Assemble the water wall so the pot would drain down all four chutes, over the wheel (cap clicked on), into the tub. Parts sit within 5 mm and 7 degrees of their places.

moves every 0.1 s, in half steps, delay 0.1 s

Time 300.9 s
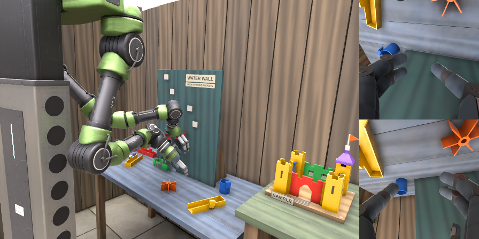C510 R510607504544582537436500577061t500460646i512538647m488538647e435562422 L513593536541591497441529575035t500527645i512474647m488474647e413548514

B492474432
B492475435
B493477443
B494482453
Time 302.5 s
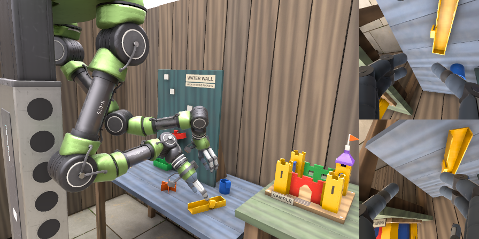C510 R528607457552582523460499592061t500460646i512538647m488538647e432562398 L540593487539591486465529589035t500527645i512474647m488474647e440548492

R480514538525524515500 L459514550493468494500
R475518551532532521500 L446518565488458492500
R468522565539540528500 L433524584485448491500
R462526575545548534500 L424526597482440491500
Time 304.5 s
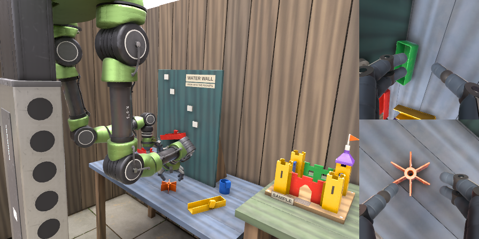C510 R497624524504586551600493505061t500460646i512538647m488538647e460570427 L473613572539584537457553427035t500527645i512474647m488474647e391569511

R495518518503510512500 L419520601484422490500
L425520605485422487500
R498502501 L430520607486422484500
L437520611487422482500
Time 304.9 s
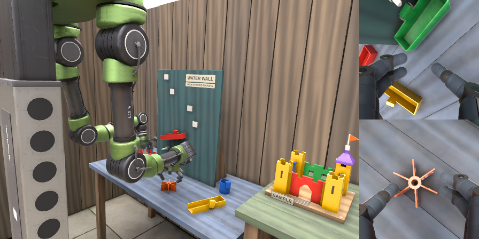C510 R496627527501585553600500498061t500460646i512538647m488538647e461570429 L459617591525586544500545411035t500527645i512474647m488474647e390569515

L440518614488422479500
L443518615487424477500
L441516615488424475500
L441514615490424474500
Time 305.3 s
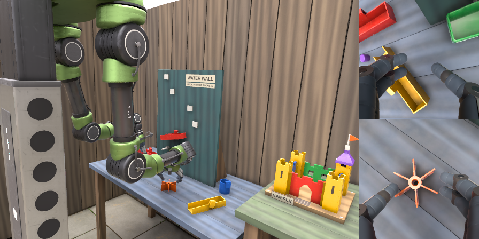C510 R496627527501585553600500499061t500460646i512538647m488538647e461570429 L448621612514588546546535418035t500527645i512474647m488474647e391567523

L439514616490424474500
L436514615489426472500
L433512612491428471500
L430512607492432473500
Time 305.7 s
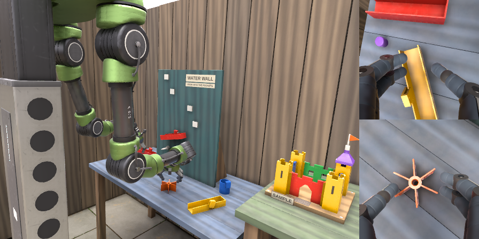C510 R496627527501585553600500499061t500460646i512538647m488538647e461570429 L437624633508590544583519447035t500527645i512474647m488474647e391564534

L434514595493440475500
L442518580494448478500
L454522559497460484500
L469522538499474489500
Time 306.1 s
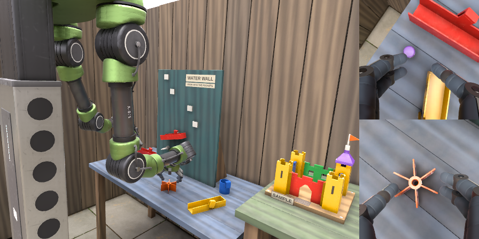C510 R496627527501585553600500499061t500460646i512538647m488538647e461570429 L426627649506591542598503480035t500527645i512474647m488474647e389559546

L483516521500486496500
L493506508
L498500501
hold
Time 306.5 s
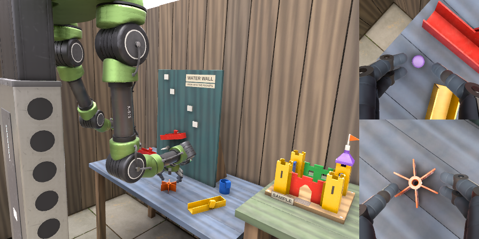C510 R496627527501585553600500499061t500460646i512538647m488538647e461570429 L423630653505591542599500489035t500527645i512474647m488474647e388557550

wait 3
R501500497 L503496497
hold
hold
R501498497
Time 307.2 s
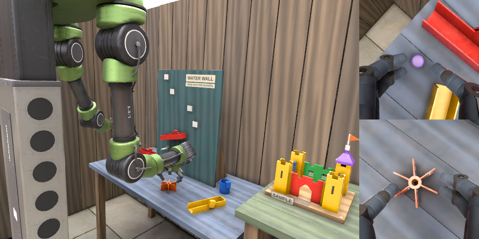C510 R496627527501585553600500499061t500460646i512538647m488538647e461570429 L423630653505591542599500489035t500527645i512474647m488474647e388557550

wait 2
R501508502
R501518506
R502532508
R501538511
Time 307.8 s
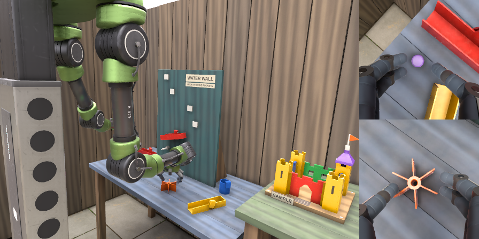C510 R496629528501585553600500499061t500460646i512538647m488538647e462570430 L423630653505591542599500489035t500527645i512474647m488474647e388557550

R501538511
R500530509
R499518503
hold
